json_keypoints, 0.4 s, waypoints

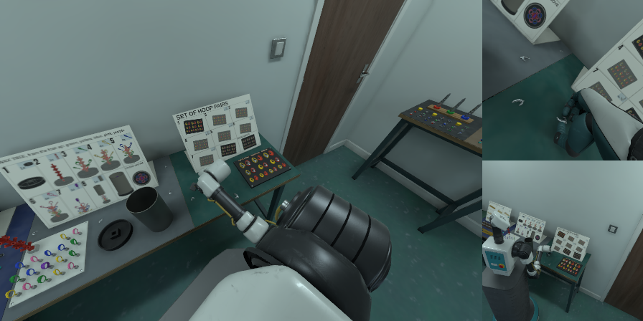R 460 -289 3, -1 0 -100, 99 -12 -1, 5, tips 18 33 107, 18 62 108, 6 44 74, -10 40 66, -21 39 59. Base. Head -48 47. Camera 47 -63 664, 45 -51 -74, -75 -66 0
{"arm": {"points": [461.3, -289.0, 123.0, 447.8, -287.7, 3.1, 472.5, -290.7, 2.9], "thumb": [17.6, 32.7, 107.0], "index": [17.9, 61.6, 108.2], "middle": [6.5, 43.6, 74.2], "ring": [-9.6, 40.0, 65.8], "little": [-21.5, 39.3, 59.2]}, "base": [0.0, 0.0, 0.000], "head": [-0.846, 0.819]}

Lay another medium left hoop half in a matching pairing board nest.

{"arm": {"points": [460.7, -289.6, 115.5, 447.4, -288.2, -4.4, 472.2, -291.3, -4.5], "thumb": [17.0, 33.1, 106.2], "index": [17.9, 61.7, 108.0], "middle": [6.4, 43.7, 74.5], "ring": [-9.7, 40.0, 65.9], "little": [-20.8, 39.3, 58.8]}, "base": [-0.2, -0.1, 0.000]}
